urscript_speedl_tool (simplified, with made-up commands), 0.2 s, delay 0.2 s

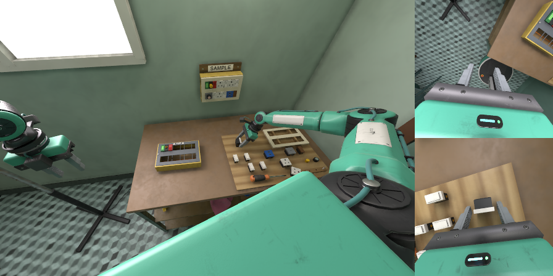R 206 669 557, -44 90 -3, -5 0 100, 60. L -434 396 212, 0 100 -1, 92 1 40, 48. Base. Head -24 49. Camera 713, 0 75 66, 100 0 0

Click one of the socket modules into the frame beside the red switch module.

right: speedl(in_tool([-0.008, 0.001, -0.017, -0.01, 0.63, -0.01]), a=5)
right: rq_move(116)
left: speedl(in_tool([0.000, 0.002, 0.000, 0.00, 0.00, 0.00]), a=5)
left: rq_move(143)
set_base([0.000, 0.000, 0.00])
set_head([0.00, 0.00])
